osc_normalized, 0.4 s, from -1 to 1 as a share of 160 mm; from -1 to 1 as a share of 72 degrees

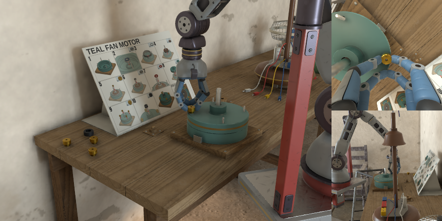R 690 256 106, 0 0 -100, 20 98 0, 16, tips 18 -16 146, 18 16 146, -18 6 142, -18 -4 142. Base. Camera -348 608 530, 90 -23 -38, -25 -97 0

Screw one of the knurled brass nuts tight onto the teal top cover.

[-0.056, -0.072, -0.001, 0.002, 0.003, -0.678, 0.98, 0.000, 0.000, 0.000, 0.000, 0.000, 0.000, 0.000, 0.000, 0.000, 0.000, 0.000, 0.000, 0.000, 0.000, 0.000]
